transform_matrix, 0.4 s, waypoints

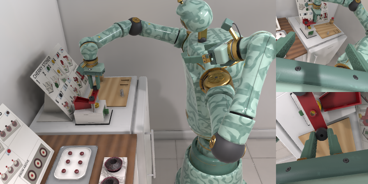R 605 -70 160, 0 0 -100, 96 -28 0, 24. L 189 285 455, 66 -68 -33, -72 -70 1, 110. Base. Camera 403 1105 831, -1 -85 -53, -100 5 -7
right matrix: 0.283 0.959 0.002 0.605 0.959 -0.283 -0.002 -0.070 -0.001 0.003 -1.000 0.160; gripper: 0.024
left matrix: 0.234 -0.716 0.658 0.189 -0.227 -0.698 -0.679 0.285 0.945 0.009 -0.326 0.455; gripper: 0.110
base: 0.000 0.000 0.000

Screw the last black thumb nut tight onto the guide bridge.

right matrix: -0.532 0.847 0.004 0.606 0.847 0.532 0.000 -0.071 -0.002 0.003 -1.000 0.159; gripper: 0.000
